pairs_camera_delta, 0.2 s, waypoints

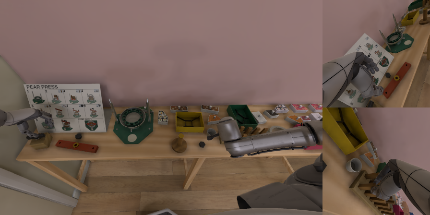R 365 137 768, 50 61 61, 9 -74 66, 0, tips 16 37 134, 18 58 135, 7 47 73, -11 44 64. L -531 99 636, 0 67 74, -48 65 -58, 48, tips 13 -18 134, 24 -83 136, 6 -83 135, -11 -84 131. Base. Head -15 48. Camera 1599, 0 -67 -75

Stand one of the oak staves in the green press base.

R: position x=-4 y=-16 z=-17 rotation rx=-0.1 ry=-0.7 rz=-0.8 thumb thumb_x=+4 thumb_y=+33 thumb_z=-15 index index_x=+7 index_y=-32 index_z=-18 middle middle_x=+0 middle_y=+0 middle_z=-3 ring ring_x=+0 ring_y=+1 ring_z=-3 | L: position x=+0 y=+0 z=+0 grip=+1 thumb thumb_x=+0 thumb_y=+0 thumb_z=+0 index index_x=+0 index_y=+0 index_z=+0 middle middle_x=+0 middle_y=+0 middle_z=+0 ring ring_x=+0 ring_y=-1 ring_z=+0 | base forward=+0 left=+0 turn_left=+0.0 | head pan=+0.2 tilt=+0.0
